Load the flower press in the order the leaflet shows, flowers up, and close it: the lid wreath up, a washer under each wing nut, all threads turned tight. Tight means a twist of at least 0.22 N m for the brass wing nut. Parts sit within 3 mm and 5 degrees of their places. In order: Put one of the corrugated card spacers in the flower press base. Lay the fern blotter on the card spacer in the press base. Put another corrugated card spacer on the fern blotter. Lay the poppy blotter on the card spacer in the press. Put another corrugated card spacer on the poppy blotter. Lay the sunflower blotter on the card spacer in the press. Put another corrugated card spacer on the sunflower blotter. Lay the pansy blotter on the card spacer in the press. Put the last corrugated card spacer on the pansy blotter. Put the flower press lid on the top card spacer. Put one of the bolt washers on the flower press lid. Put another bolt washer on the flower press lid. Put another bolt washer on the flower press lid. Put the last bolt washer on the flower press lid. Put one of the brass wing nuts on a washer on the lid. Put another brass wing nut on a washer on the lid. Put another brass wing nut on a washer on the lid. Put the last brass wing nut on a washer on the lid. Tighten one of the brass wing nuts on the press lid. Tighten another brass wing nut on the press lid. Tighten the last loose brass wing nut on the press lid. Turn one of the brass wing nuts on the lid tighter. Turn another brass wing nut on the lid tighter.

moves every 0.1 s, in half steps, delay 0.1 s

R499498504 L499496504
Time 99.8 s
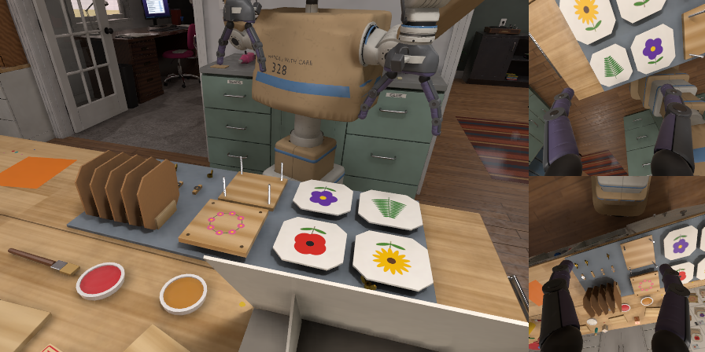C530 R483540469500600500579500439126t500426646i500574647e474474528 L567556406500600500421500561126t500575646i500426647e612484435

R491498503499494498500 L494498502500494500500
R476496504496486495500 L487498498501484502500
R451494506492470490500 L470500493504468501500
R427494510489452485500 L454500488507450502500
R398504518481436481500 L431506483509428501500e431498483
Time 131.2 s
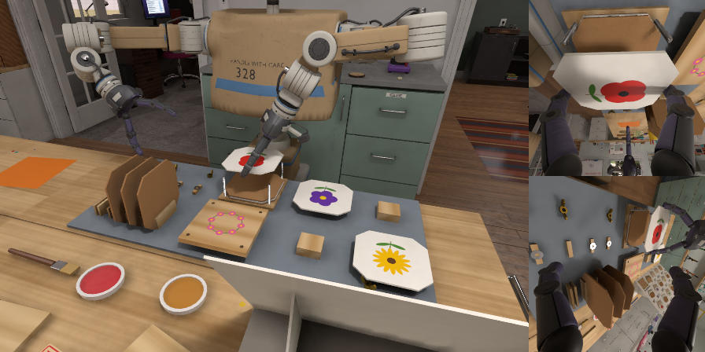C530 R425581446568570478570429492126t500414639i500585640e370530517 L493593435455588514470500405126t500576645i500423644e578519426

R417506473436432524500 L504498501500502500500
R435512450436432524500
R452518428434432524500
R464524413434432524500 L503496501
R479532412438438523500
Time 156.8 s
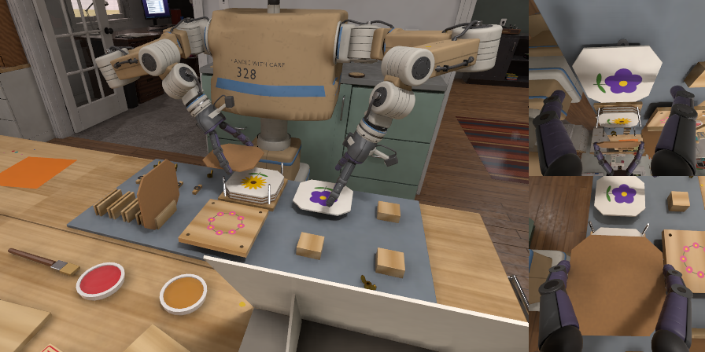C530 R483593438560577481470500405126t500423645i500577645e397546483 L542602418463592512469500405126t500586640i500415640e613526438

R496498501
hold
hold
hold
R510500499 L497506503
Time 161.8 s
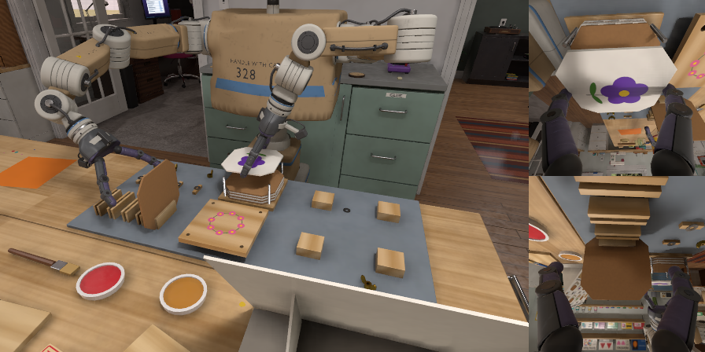C530 R427595409569569478531499595126t500414639i500585640e397531481 L493593434463592512469500405126t500577645i500424645e572520426

hold
hold
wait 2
R506498504 L503498503
R508498506
L503498501
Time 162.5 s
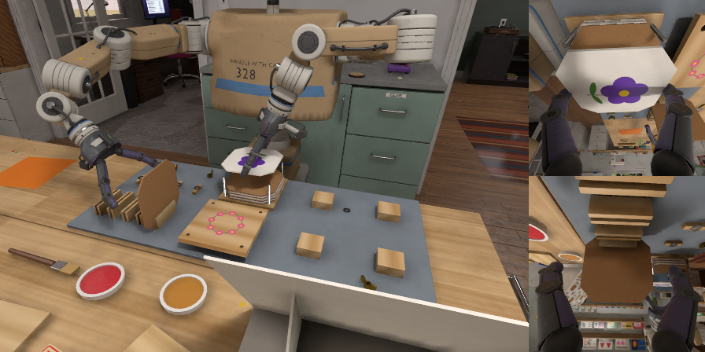C530 R428596408570568478531500595126t500414639i500585640e398532481 L493593434463592512469500405126t500577645i500424645e573520426

L503498501
hold
hold
R510502503 L503506503
R519510500 L505516503499500503500
R532520495 L504530501499500504500
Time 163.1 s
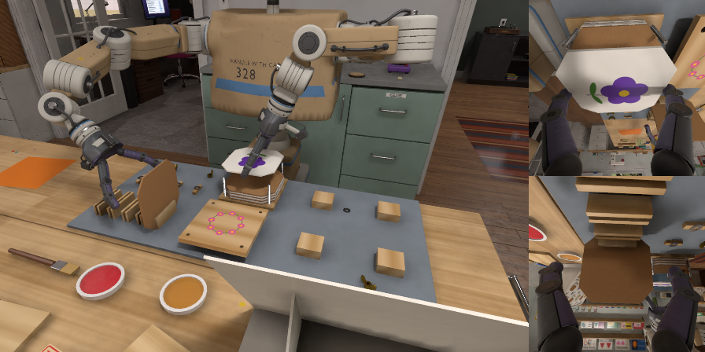C530 R428596408570568478531500595126t500414639i500585640e398532481 L493594435463592512469500405126t500577645i500424645e573521426

R541526490 L504540501
R541528490 L503542501
R538524493t500506504i500494504 L501538502
R525514498t500512507i500488507 L501528504
R513504500t500512506i500488506 L503518503t500494502i500509503
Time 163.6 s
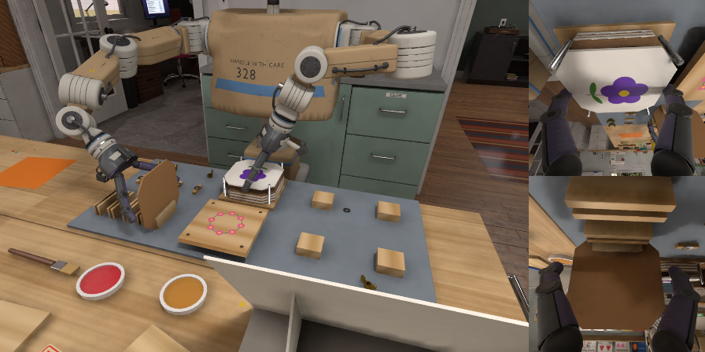C530 R437603405570568478531499595126t500415640i500584641e402537478 L493604434461591512469499405126t500577645i500424645e574528425

R505498503t500507503i500498501 Lt500498501i500503501
Rt500500499i500494502 L501500502t500501499i500499499
Rt500501500i500490503 Lt500503498i500497498
Lt500505497i500495497
Rt500505503i500490504 Lt500510493i500491494
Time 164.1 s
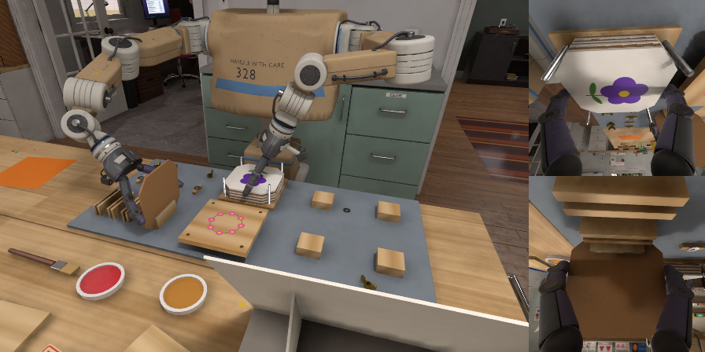C530 R439604405570568478531500595126t500422644i500577645e403538478 L493606435461591512469499405126t500578644i500422644e574530425

Rt500510505i500489505 Lt500507496i500494497
Ri500489504
R501498504 Lt500499500
Lt500499500
Lt500499500
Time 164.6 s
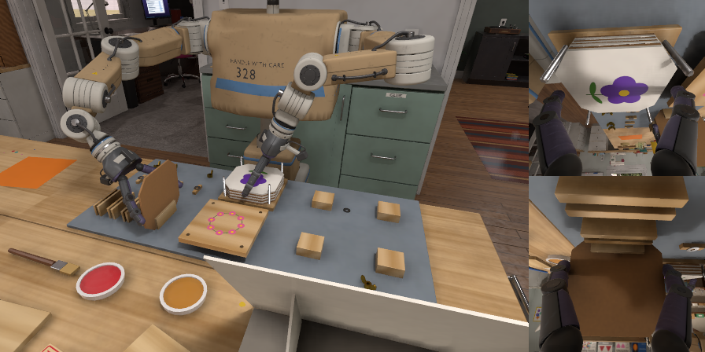C530 R439604405570568477531500595126t500423645i500576645e403538478 L493606435461591512469499405126t500585639i500415640e574530425

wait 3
L501494502t500504497i500496497
L501482502
L502466499i500496497
R504492505 L504450486501498502500
R502486506 L504444469501500504500t500501500e515466501
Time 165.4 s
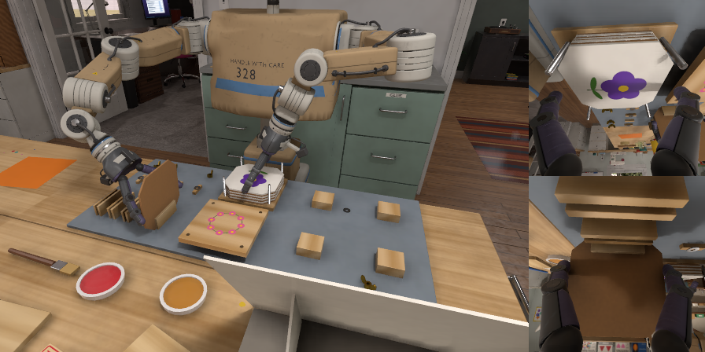C530 R439604405570568477531500595126t500423645i500576645e403538478 L493603434461591512469499405126t500589636i500412638e574528425

R502468506 L504450442503500508500e516472503
R502454506 L506462418504500511500
R502458506 L508476398506500513500
R502468506500500500500 L508486387505500515500
R503470514502502499500 L507496390504500513500
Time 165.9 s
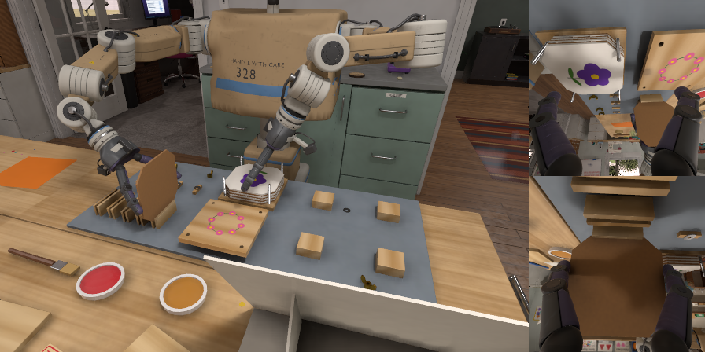C530 R439597405569568477531500595126t500423645i500576645e401533479 L495592416454588515469500405126t500590636i500411637e578522426

R505462528506506500500 L506504394502500512500
R508454548512510498500 L506516405501498508500
R509450563518514498500 L504528418500498506500
R515454569528524495500 L502530442
R524460570537536490500 L502526461
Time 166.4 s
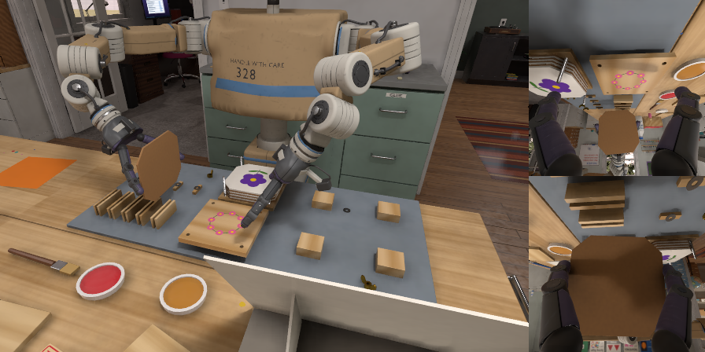C530 R440587413568570477538493592126t500423645i500576645e390528487 L496595390446582519469501405126t500590636i500411637e564525426

R535470566548548486500 L502516482
R543476557557556481500 L503508495
R548482549563560479500
R550484547564564478500
R550486547564564478500e497514503 L502498506
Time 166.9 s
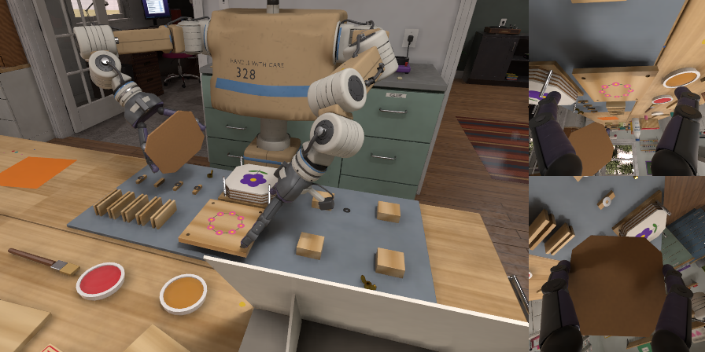C530 R448580428567571478569452554126t500423645i500576645e382532496 L496599383445582518469500405126t500590636i500411637e555530427

R550486547564566478500
R549486545564566478500
R545490540564568478500
R541498528564568478500
R538504519564566478500
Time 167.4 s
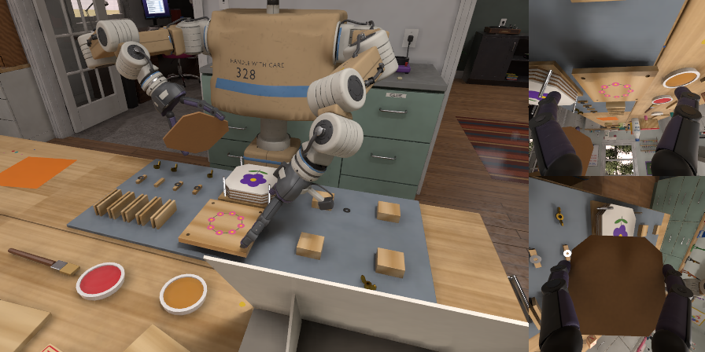C530 R460577440566572478566430473126t500423645i500576645e381536497 L496599383446582518470500405126t500590636i500411637e555530427

R535512509565568480500
R530516502565568480500
R530516500561566481500t500507503i500487505
R532520500562566483500e521514480
R537526496555560488500
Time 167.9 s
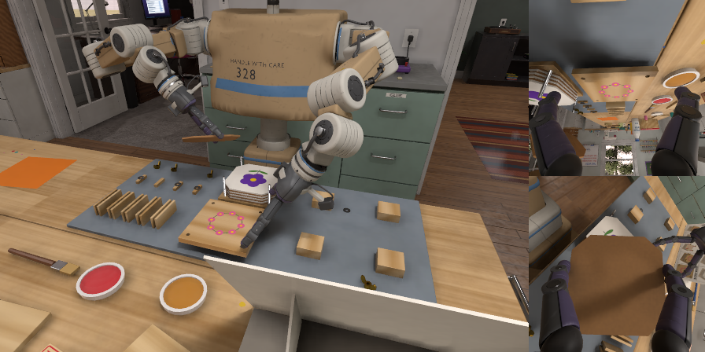C530 R468580441566572479523454414126t500423645i500576645e385542493 L496599383446582518470500405126t500590636i500411637e555530427

R544532492548554492500
R547538490537542496500
R545536491525530500500
R532524494513516502500
R520514495507508502500i500489504
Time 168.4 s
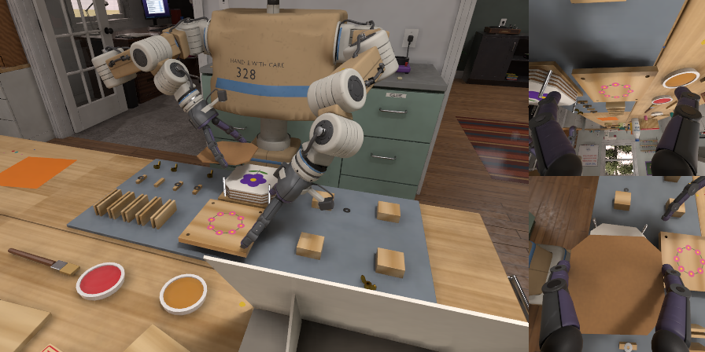C530 R479590439562576481475496403126t500422645i500575646e395546484 L496599383446582517470500405126t500590636i500411637e555530427

hold
R503500501
hold
hold
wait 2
R499496503 L503496509
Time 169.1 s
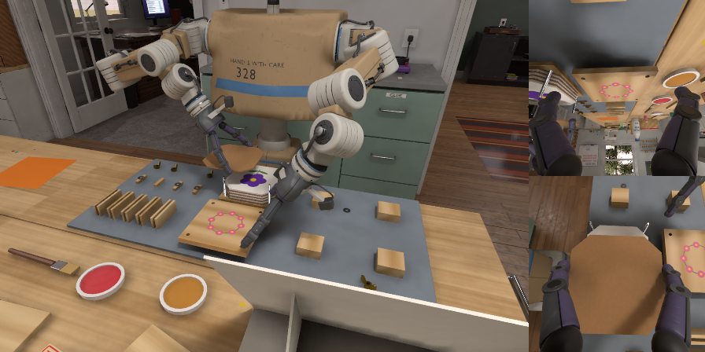C530 R482593438561577481470500405126t500422645i500576646e398547482 L496599383446582518470500405126t500590636i500411637e555530427

R498496501 L501496510
R498496501
R498498501500502500500
hold
hold
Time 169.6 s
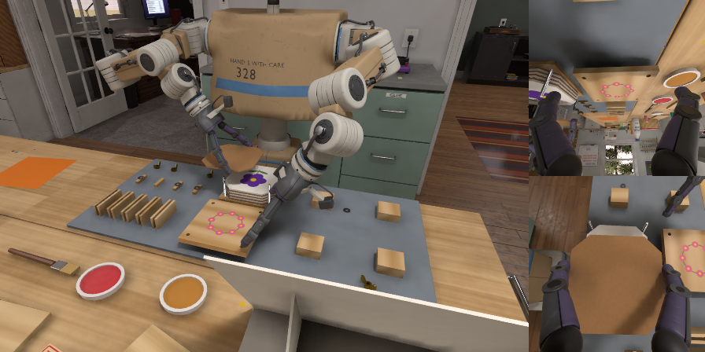C530 R482593438561577481470500405126t500422645i500576646e398547483 L496599384446582517470500405126t500590636i500411637e556529427

R513498500501500502500
R526502495
R545508489501500502500
R556512483501500504500
R552510485
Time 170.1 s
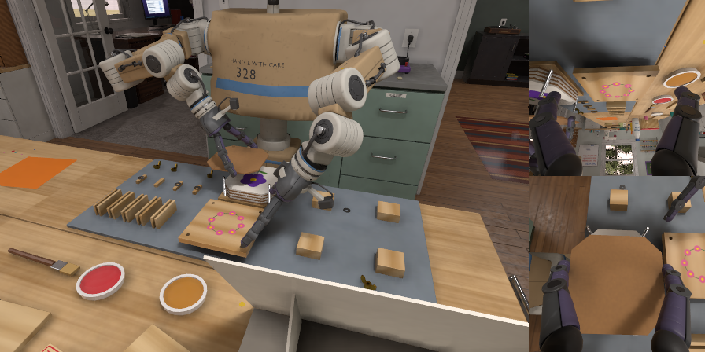C530 R487594436560578481469501405126t500422645i500576646e403547480 L496599384446582517470500405126t500590636i500411637e556529427

R541506490499500503500
R524508496
R510514499
R501526502
R499538503
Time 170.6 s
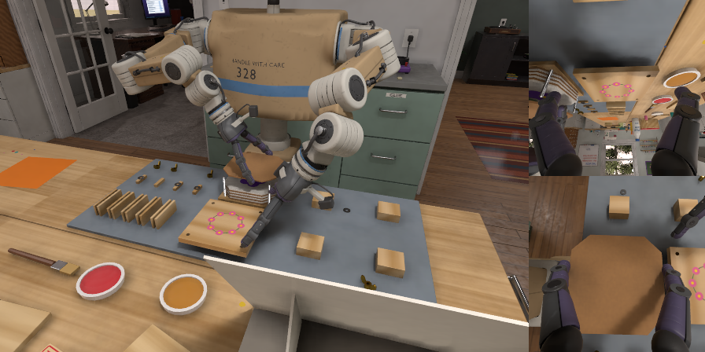C530 R496597433558579482469500405126t500422645i500576646e412548475 L496599384446582518470500405126t500590636i500411637e556529427

R499536503
R499526504t500506502i500492503
R499514503t500502501i500497501
Rt500499499i500501499
Rt500497498i500503498
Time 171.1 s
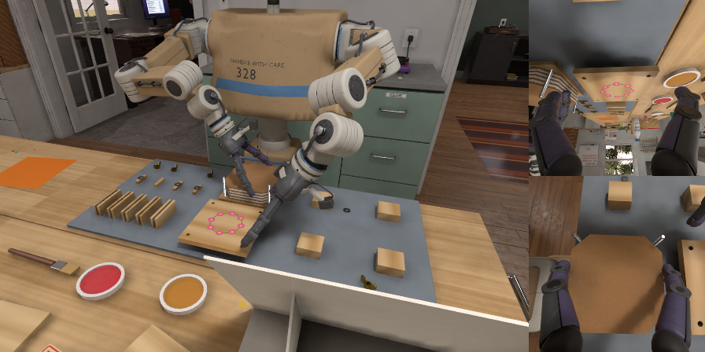C530 R496605433558579482469500405126t500422645i500576646e412553477 L496599384446582518470500405126t500590636i500411637e556529427

Rt500495497i500505497
Rt500490494i500510494
Rt500494496i500507496
Ri500504497
Rt500501500
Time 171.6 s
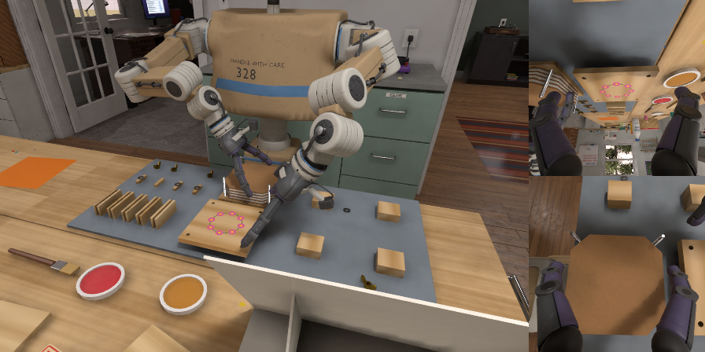C530 R496606433558579481469500405126t500413639i500584641e412553477 L496599384446582518470500405126t500590636i500411637e556529427

hold
hold
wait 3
R501482502
R497466503
R486452509e486466496
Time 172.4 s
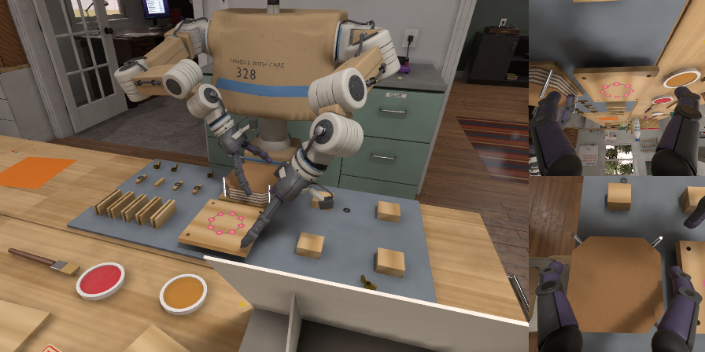C530 R496603433558579481469500405126t500414639i500585640e412552476 L496599384446582518470500405126t500590636i500411637e556529427

R469444515 L501498508
R441448526 L493500511
R417460535 L481502513
R398472541 L466508518
R392480543 L455512522
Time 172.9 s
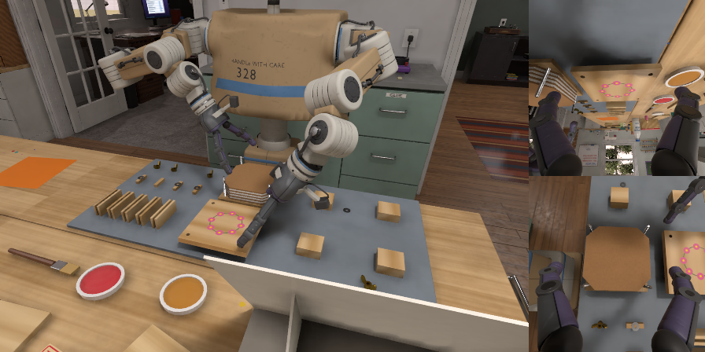C530 R485593438558579481469500405126t500414639i500585640e400546480 L494600385446582518470500405126t500590636i500411637e555530427

R385484547 L451516523
R389484546e421472579 L454520520498500501500
R400486540e431464578 L462528517
R420488533e454478562 L472532516t500492505i500507505
R446492522 L481528513t500486509i500513509
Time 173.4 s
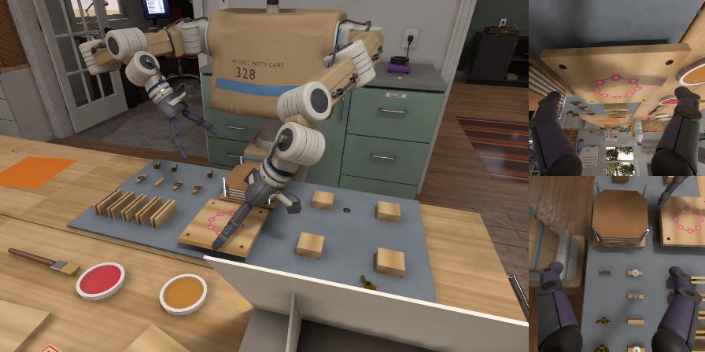C530 R454588449558579481469500405126t500414639i500585640e379541500 L481607389446582518469500405126t500590636i500411637e545535431

R471494514 L488518508i500513508
R487494506 L496508506t500497502i500506503
R499496503 Lt500491503i500517506
Lt500481506i500533509
Lt500475507i500541509
hold
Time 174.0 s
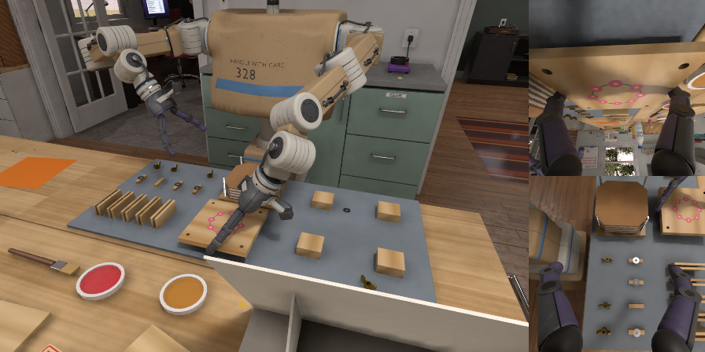C530 R448587452558579481469500405126t500414639i500585640e375540507 L478610390446582518469500405126t500581642i500419642e541539432

Lt500474508i500541509
hold
L504498505
L502490506
L503476508
L504454511
L505436520
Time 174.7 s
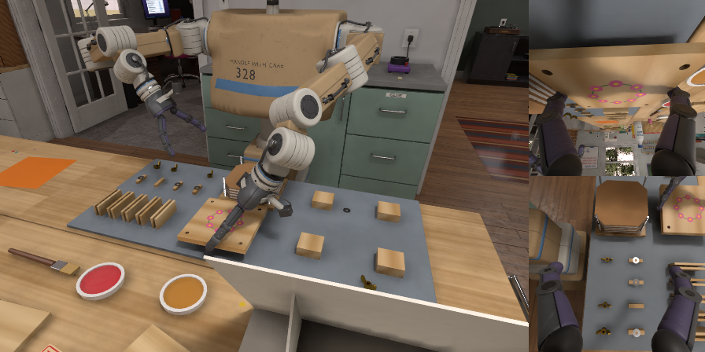C530 R448588452558579481469500405126t500414639i500585640e375540507 L478609390446582517469500405126t500581642i500419642e542537432

L505430539
L503432558
L502452580502502499500
L501472597
L499486608
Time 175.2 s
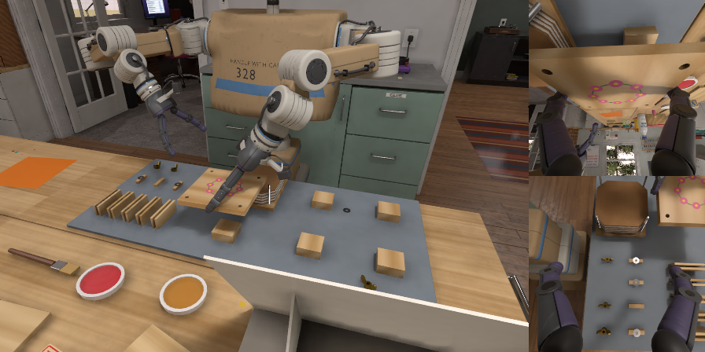C530 R448587452558579481469500405126t500414639i500585640e375540507 L477594401446582516470499405126t500581642i500419642e557527427

L498494613
L497498615
L497500609
L498500594e502510499
L498498570e498504501
